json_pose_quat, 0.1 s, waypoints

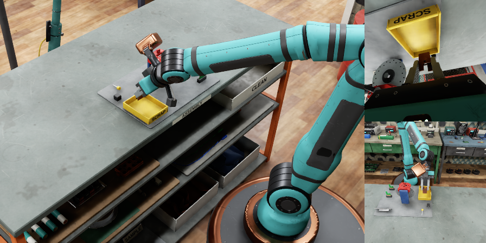R 542 217 77, 63 3 -78, -5 100 0, 29. Camera -399 1029 1071, 51 -54 -67, -70 -71 4
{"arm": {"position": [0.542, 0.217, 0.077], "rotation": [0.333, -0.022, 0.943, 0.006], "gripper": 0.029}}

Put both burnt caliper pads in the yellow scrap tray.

{"arm": {"position": [0.539, 0.216, 0.051], "rotation": [0.382, -0.027, 0.924, 0.009], "gripper": 0.020}}
